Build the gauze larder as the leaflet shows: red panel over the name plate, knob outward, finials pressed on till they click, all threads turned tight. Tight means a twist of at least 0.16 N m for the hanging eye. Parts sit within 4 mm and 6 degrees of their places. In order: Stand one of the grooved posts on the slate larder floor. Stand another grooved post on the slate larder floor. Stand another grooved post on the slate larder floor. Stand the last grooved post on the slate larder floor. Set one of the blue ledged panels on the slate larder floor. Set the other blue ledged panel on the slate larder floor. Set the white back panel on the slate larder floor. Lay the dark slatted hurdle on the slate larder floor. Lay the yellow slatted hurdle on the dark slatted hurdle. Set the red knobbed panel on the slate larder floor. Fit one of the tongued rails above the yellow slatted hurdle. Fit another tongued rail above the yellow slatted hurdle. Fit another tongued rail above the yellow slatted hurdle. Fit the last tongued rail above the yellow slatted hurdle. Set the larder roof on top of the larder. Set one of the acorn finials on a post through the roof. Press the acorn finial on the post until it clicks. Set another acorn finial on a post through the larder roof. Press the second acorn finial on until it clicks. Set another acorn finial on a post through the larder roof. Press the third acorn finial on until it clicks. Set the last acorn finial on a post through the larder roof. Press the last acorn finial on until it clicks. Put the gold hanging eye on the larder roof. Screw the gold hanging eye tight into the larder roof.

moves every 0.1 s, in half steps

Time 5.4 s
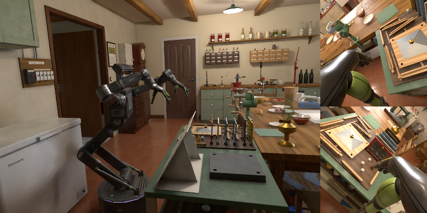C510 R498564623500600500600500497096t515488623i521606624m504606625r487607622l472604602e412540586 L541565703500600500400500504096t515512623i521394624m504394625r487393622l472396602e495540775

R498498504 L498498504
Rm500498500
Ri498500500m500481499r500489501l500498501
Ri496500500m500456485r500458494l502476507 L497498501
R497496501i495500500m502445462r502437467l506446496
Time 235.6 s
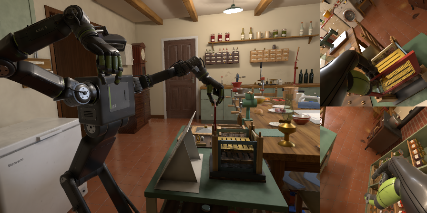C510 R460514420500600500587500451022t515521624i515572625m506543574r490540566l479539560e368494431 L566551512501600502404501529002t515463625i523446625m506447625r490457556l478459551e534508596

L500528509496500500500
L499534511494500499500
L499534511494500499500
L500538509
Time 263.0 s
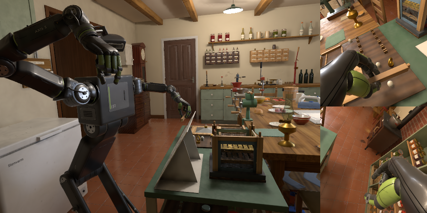C510 R459514420501600500587499451022t515521624i515572625m506543574r490540566l479539560e368494431 L542589620492595471404501528011t515466624i524441625m506441625r490457556l478458551e452536665

L599474412502498501500t501493498i499503499m500504498e624486500
L600482410t501492498i500504499m500505498e628494489
L598482409501498498500t501491498i500505499e629498475
L596482408501498498500
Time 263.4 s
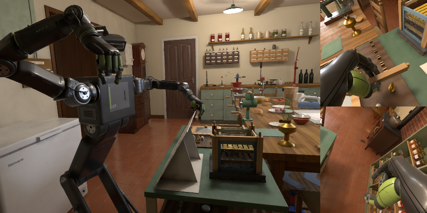C510 R460514420500600500587500451022t515521624i515572625m506543574r490540566l479539560e368494431 L560585604491596472404500528010t515466624i524441625m506441625r490457556l478458551e479533663

L591482406
L586484403504498497500t500493498i499504499m500504499l500500499
L580482400504496497500t500495498i499503499m500503499
L577480394t500496499i499502499l501500500
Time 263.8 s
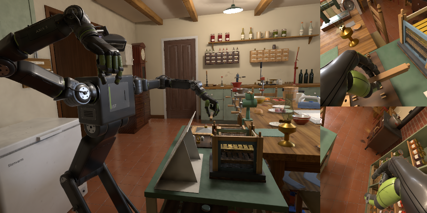C510 R460514420500600500587500451022t515521624i515572625m506543574r490540566l479539560e368494431 L579582583492596473404500527010t515466624i524441625m506441625r490457556l478458551e504532652

L570482390t500497499m500502499r500501502l501501502
L562482388501498498500l501501503e584488411
L555482384t500496499r500501502
L549480381502498496500t500495499
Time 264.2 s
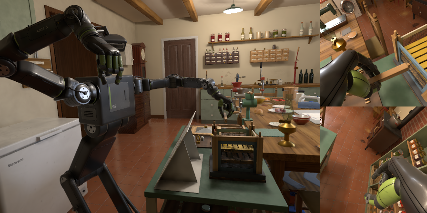C510 R460514420500600500587500451022t515521624i515572625m506543574r490540566l479539560e368494431 L595578556492596473403499525011t515467624i523441625m506441625r490458558l478459553e523530632

L541482379t500494499m500503499
L537480379501498498500l500500499
L533480377501496498500r500500499e542484382
L532482376
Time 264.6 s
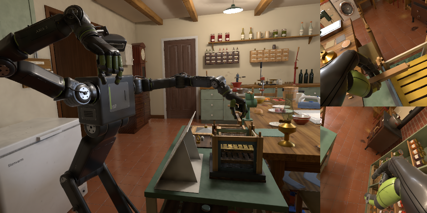C510 R460514420500600500587500451022t515521624i515572625m506543574r490540566l479539560e368494431 L603575533493596474403499524011t515467624i523441625m507441625r490458559l478459553e535528608

L532480379502498496500t500496499i500502500r500500501l501500501
L530482387t500497499m500502499
L526484405501498498500t500498499i500501500r500501502l501500502
L519488431501498498500t500498499r500501502l500501502
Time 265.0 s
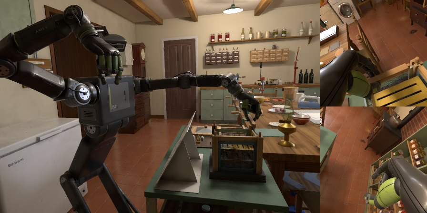C510 R460514420500600500587500451022t515521624i515572625m506543574r490540566l479539560e368495431 L610571505494597475403499523011t515467624i524441625m507441625r490458560l479459554e538527581

L511492458t500498500m500501500r500501502l500501502
Lr500500502l500501502
Lt500496499
L501498507i500502500m499503499
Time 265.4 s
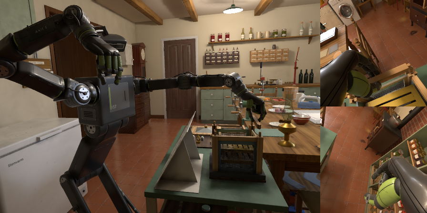C510 R460514420500600500587500451022t515521624i515572625m506543574r490540566l479539560e368495431 L611571499494597475402500522012t515468625i524441625m507441626r490459562l478461556e537527573

Lt500497499
hold
Lm500502499r500500501
Lt500498499i500501499l501500501
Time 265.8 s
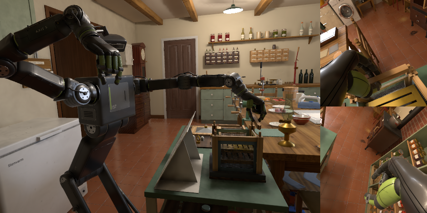C510 R460514420500600500587500451022t515521624i515572625m506543574r490540566l479539560e368495431 L611571499494597475402500522011t515467624i524441626m506441626r490459562l478461556e537527573

L496496507t500498500r500501502
L496496507l500500501
Lt501497500
hold
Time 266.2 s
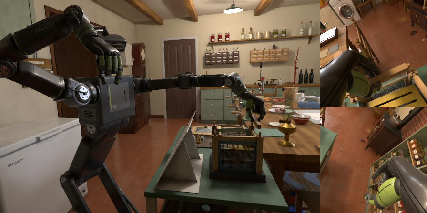C510 R460514420500600500587500451022t515521624i515572625m506543574r490540566l479539560e368495431 L611571499495597475402500522012t515468625i524441625m506441625r490460564l479461558e537527573

Lm500501500
hold
L499506502500502500500t500498499
L499516502500506500500
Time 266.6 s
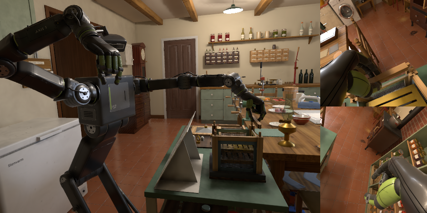C510 R460514420500600500587500451022t515521624i515572625m506543574r490540566l479539560e368495431 L611571499494597475403500523012t515468625i524441625m506441626r490460564l478461558e537527573

L501522503l501500501
L501520503
L498518504
L498514504
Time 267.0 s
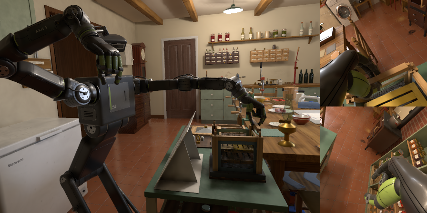C510 R460514420500600500587500451022t515521624i515572625m506543574r490540566l479539560e368495431 L611575499494597475403500525012t515468624i524441625m506441626r490460564l479461558e537530573

L498506504t500497499
Lm500502499l500500499
hold
L498498504t500496499r500500499
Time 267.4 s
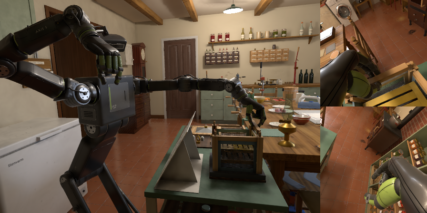C510 R460514420500600500587500451022t515521624i515572625m506543574r490540566l479539560e368495431 L611577499494597475403500525012t515468624i524441625m506441626r490460564l479461558e537531573

Lt500494499i499502500m500502499r500499498l500499499
L498500504l500499498
L500502504500498500500t500495499r500499498
L500502504t500496499
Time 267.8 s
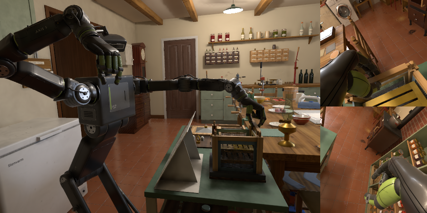C510 R460514420500600500587500451022t515521624i515572625m506543574r490540566l479539560e368495431 L611577499494597475403500525011t515467624i523441626m506441626r490459563l479460556e537531573

Lt500497499
Lt500498499
Lr500500501l500500501
L499498502t500498500i500501500m500501500
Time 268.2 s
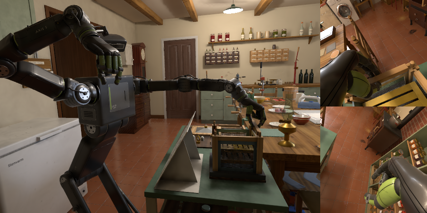C510 R460514420500600500587500451022t515521624i515572625m506543574r490540566l479539560e368495431 L612578499494597475403500524012t515468624i523441626m506441625r490459562l479460556e537531573

L499502502r500501502l500501502
L497506501
L497508501i500501499
L497508501
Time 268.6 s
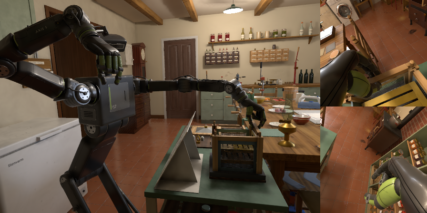C510 R460514420500600500587500451022t515521624i515572625m506543574r490540566l479539560e368495431 L611579499494597475403500524012t515468625i524441626m506441626r490460564l478461558e537532573

L499508502r500500501
L499506502
hold
L498498504
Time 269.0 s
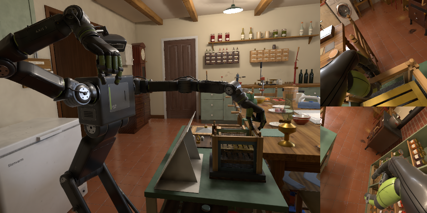C510 R460514420500600500587500451022t515521624i515572625m506543574r490540566l479539560e368495431 L611581499494597475403500524012t515468625i524441625m506441626r490460565l478461558e537533572

L498498504l501500501
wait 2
L498502504
L498508504
hold
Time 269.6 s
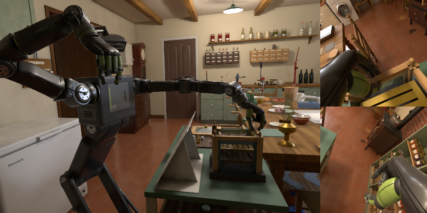C510 R460514420500600500587500451022t515521624i515572625m506543574r490540566l479539560e368495431 L611582499494597476403500524012t515468625i524441625m506441626r490460565l479461559e537533572

hold
L499498502
hold
hold
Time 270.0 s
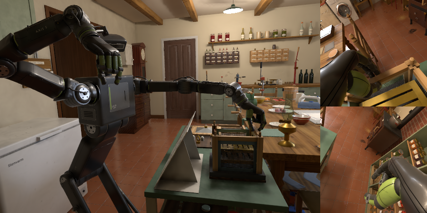C510 R460514420500600500587500451022t515521624i515572625m506543574r490540566l479539560e368495431 L612583499494597475403500524012t515468625i524441625m506441626r490460565l479461559e537533572

L497508505497500501500e501498503
L496516507495500502500
L497510505
L496502503
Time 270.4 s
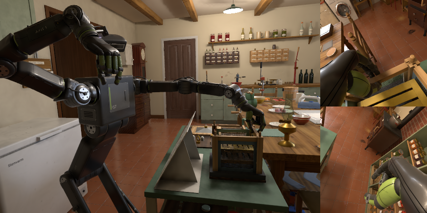C510 R460514420500600500587500451022t515521624i515572625m506543574r490540566l479539560e368495432 L611585499493596473403500524012t515468625i524441625m506441626r490460565l479461559e537534574

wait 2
Lt500499499
Lt500499500i500501500m500501500
Lt500501500i500499500m500499500
Lt500503500i500496500m500496500
Lt500505500i500494500m500494500
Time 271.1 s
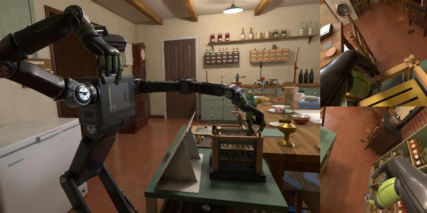C510 R460514420500600500587500451022t515521624i515572625m506543574r490540566l479539560e368495432 L611585499493596473403500524014t515469625i524440625m506440626r490460565l479461559e537534574

Lt500508500i500491500m500490500r500500501
Lt500506500
Lt500503500m500496499l500500501
hold
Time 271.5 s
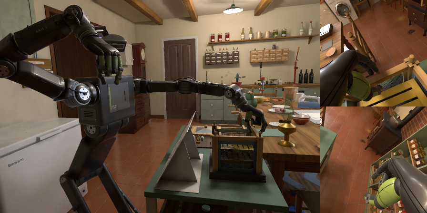C510 R460514420500600500587500451022t515521624i515572625m506543574r490540566l479539560e368495432 L611585499493596473403500524030t515476625i524431625m506431625r490460566l479461560e537534574

hold
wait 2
L499470502
L497446505
L487444525500494500500
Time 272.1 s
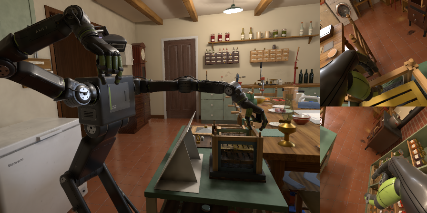C510 R460514420500600500587500451022t515521624i515572625m506543574r490540566l479539560e368495432 L611580499493596473403500524030t515476625i524431625m506431625r490460566l479461560e537531574

L476464550501484498500
L461488577503476499500
L450510598504470500500
L443520612504464500500
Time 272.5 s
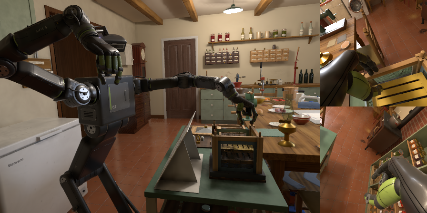C510 R460514420500600500587500451022t515521624i515572625m506543574r490540566l479539560e368495431 L604577514499597474400501508030t515476625i524431625m506431625r490460566l479461560e538527593

L440520613504464500500e483494600
L439522615505462503500e477492590
L440520613505462503500
L439524615507462504500
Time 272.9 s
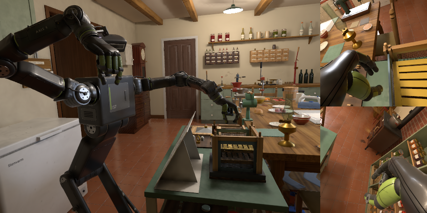C510 R460514420500600500587500451022t515521624i515572625m506543574r490540566l479539560e368495432 L592581538505597478402501480030t515476625i524431625m506431625r490460566l479461560e533526614

L441518616507462504500
L445522616507464504500
L448522615507464504500e461508570
L451522619506462506500e456506565
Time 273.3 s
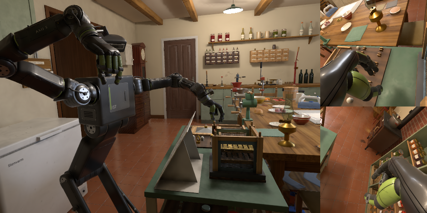C510 R460514420500600500587500451022t515521624i515572625m506543574r490540566l479539560e368494431 L580586562509598484411501454030t515476625i524431625m506431625r490460566l479461560e525528630

L455522619504460505500e453508563
L459526621506462506500
L464520623506462506500
L467522625504462505500
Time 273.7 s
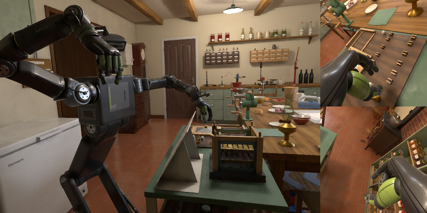C510 R460514420500600500587500451022t515521624i515572625m506543574r490540566l479539560e368494431 L573590585510599489425500434030t515476625i524431625m506431625r490460566l479461560e514531644

L470522625504462505500
L475520625504462505500
L480520623503460506500
L484520623503462506500
